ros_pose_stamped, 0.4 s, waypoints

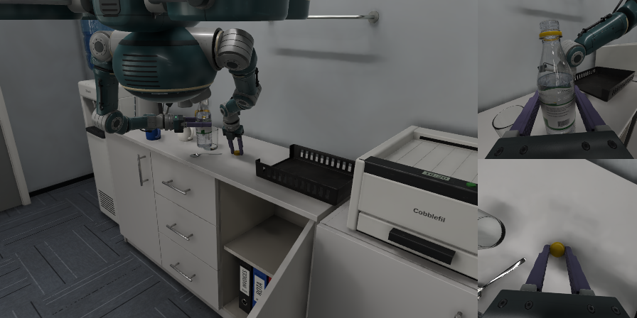R 446 -63 814, 36 -3 -93, -8 -100 0, 31. L 359 35 964, 49 -87 -7, -87 -49 0, 59. Camera -889 -497 1357, 88 28 -38, 30 -95 0
right_pose: {position: {x: 0.4461, y: -0.0635, z: 0.8143}, orientation: {x: 0.982, y: -0.040, z: 0.184, w: 0.007}}
right_gripper: {position: 0.0306}
left_pose: {position: {x: 0.3587, y: 0.0346, z: 0.9636}, orientation: {x: 0.631, y: -0.368, z: 0.591, w: 0.343}}
left_gripper: {position: 0.0588}

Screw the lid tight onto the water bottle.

right_pose: {position: {x: 0.4459, y: -0.0643, z: 0.8328}, orientation: {x: 0.982, y: -0.039, z: 0.186, w: 0.007}}
right_gripper: {position: 0.0258}
left_pose: {position: {x: 0.3588, y: 0.0346, z: 0.9643}, orientation: {x: 0.631, y: -0.368, z: 0.591, w: 0.343}}
left_gripper: {position: 0.0572}
